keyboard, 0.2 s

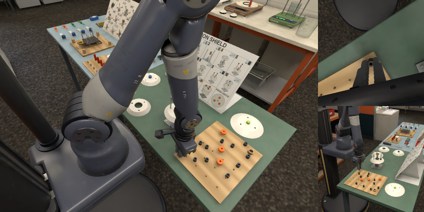R 90 615 340, -1 100 -1, -42 0 91, 13. Base. Camera 644, 1 72 69, 100 -2 0

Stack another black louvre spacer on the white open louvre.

> r18 w1 x4
